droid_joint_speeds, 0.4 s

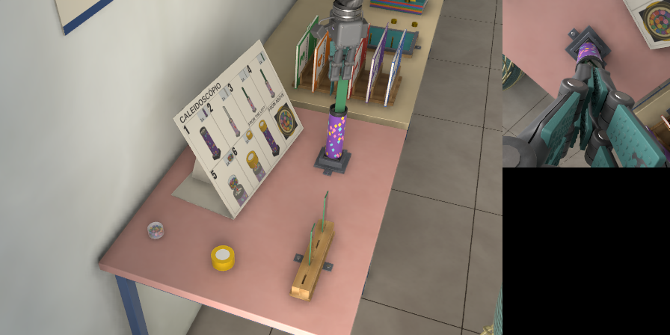R joints 155 61 40 112 -62 -91 12, 605 -394 289, 0 -1 -100, 45 -89 1, 2. Torso joints 492. Camera 460 725 964, 24 -71 -66, -95 -31 -1

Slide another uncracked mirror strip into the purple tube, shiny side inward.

[-0.13, 0.08, -0.05, 0.12, -0.16, 0.16, 0.06, 1.00, -0.001]
